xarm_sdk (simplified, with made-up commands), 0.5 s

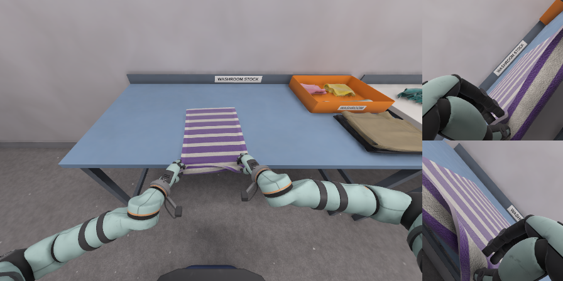R 501 -119 822, 39 11 -91, 88 24 41, 17, tips 13 26 104, 18 55 106, 3 56 106. L 480 115 819, 56 -15 -82, -79 21 -58, 10, tips 14 -30 104, 18 -52 106, 4 -52 105. Base. Head 0 34. Camera 190 0 1296, 69 0 -72, 0 -100 0
right.set_servo_cartesian([500.9, -118.7, 821.7, 156.1, -0.1, 105.2])
right.set_gripper_position(181)
right.move_thumb(12.8, 25.5, 104.4)
right.move_index(17.9, 54.8, 106.5)
right.move_middle(3.0, 55.9, 105.5)
left.set_servo_cartesian([480.4, 114.7, 819.3, -144.8, 0.0, -104.8])
left.set_gripper_position(102)
left.move_thumb(13.9, -29.9, 104.0)
left.move_index(18.3, -52.2, 106.1)
left.move_middle(3.6, -52.0, 104.8)
base.move(0.0, 0.0, 0.0)
head.move(0.0, 34.3)

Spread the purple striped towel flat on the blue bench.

right.set_servo_cartesian([497.0, -118.7, 825.8, 156.0, -0.1, 105.1])
right.set_gripper_position(470)
right.move_thumb(12.6, 10.1, 104.6)
right.move_index(18.0, 68.4, 105.6)
right.move_middle(3.8, 67.8, 105.6)
left.set_servo_cartesian([476.4, 116.8, 821.2, -144.8, 0.0, -104.8])
left.set_gripper_position(398)
left.move_thumb(12.7, -14.1, 104.1)
left.move_index(17.4, -63.9, 105.2)
left.move_middle(3.4, -64.9, 104.8)
base.move(-0.1, 0.0, 0.0)
head.move(0.0, 34.2)
